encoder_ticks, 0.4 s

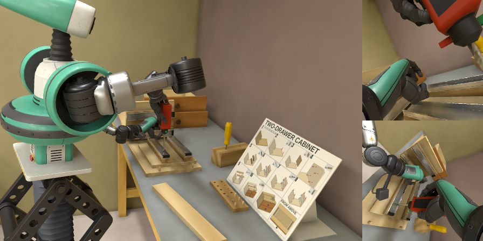R joints 107 14 -105 104 61 -49 28, 452 128 215, 36 -13 -92, 35 94 0, 35, tips 5 17 124, 20 65 124, 5 68 124, -12 72 121, -29 66 109. L joints 22 56 -59 110 -55 -63 119, 533 244 110, 82 5 -57, -55 -24 -80, 10, tips 17 -29 106, 18 -65 108, 7 -44 74, -10 -40 66, -21 -39 60. Torso joints 317. Base. Camera -234 -1080 646, 52 80 -30, 85 -53 5
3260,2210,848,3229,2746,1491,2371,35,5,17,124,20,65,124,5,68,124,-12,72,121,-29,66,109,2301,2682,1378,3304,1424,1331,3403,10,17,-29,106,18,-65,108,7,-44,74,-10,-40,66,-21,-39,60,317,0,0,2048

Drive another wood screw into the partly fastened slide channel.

3260,2190,851,3224,2724,1447,2431,20,11,63,106,20,42,115,5,56,120,-11,67,120,-27,65,110,2301,2681,1377,3304,1424,1331,3402,10,17,-28,107,18,-65,108,7,-44,74,-10,-40,66,-22,-39,59,317,0,0,2048
